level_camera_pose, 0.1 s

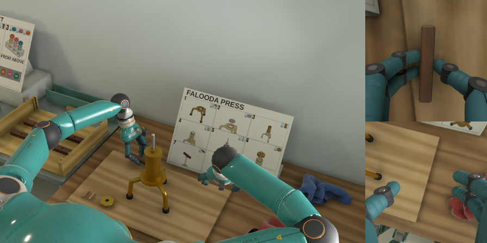R 154 945 970, 6 86 51, 99 0 -11, 70, tips 0 -44 146, 12 43 147, -12 43 147. L -117 1119 1275, 29 94 -19, -55 0 -84, 14, tips 0 17 145, 12 -15 147, -12 -15 146. Base. Camera 1160, 2 59 80, 100 -4 0
R539736493506586551599500489070t500500500i500500500m500500500 L471780569529594481445500416014t500500500i500500500m500500500 B500500500

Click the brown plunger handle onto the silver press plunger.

Rt500499500 L471779569529594481445500416000t500473485i500521490m500521490
